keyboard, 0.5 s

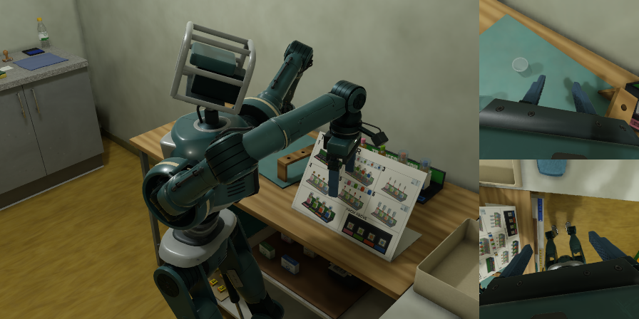R 215 627 977, 0 100 0, -48 0 -88, 110. L 207 947 1910, 33 76 56, 86 0 -51, 53. Base. Camera 1073, -2 50 87, 100 4 0

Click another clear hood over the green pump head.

L> a68 f30 w49 q9
